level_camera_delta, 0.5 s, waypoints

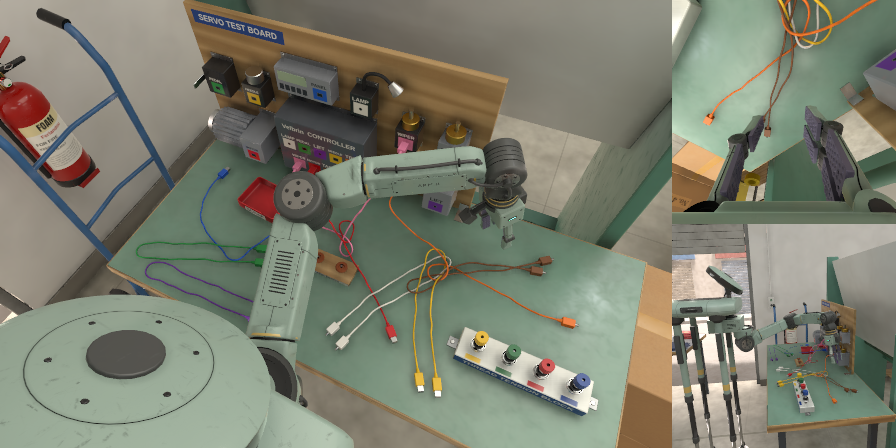R 301 859 551, 20 98 7, -33 0 94, 52. Base. Camera 1008, -5 83 56, 100 6 0

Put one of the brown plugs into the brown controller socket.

R632569499501516498500 B500500500
